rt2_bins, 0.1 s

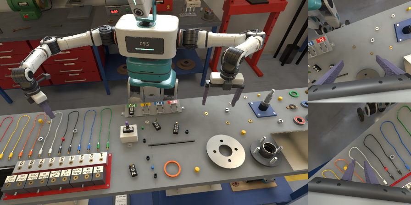R 490 -455 69, 0 1 -100, 54 84 0, 34. L 362 397 142, 0 0 -100, -7 100 0, 128. Base. Camera 1007 204 797, -67 -13 -73, -16 99 -3

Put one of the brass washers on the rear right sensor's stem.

0 130 120 119 128 128 126 188 128 128 128 128 128 128 0 128 128 128
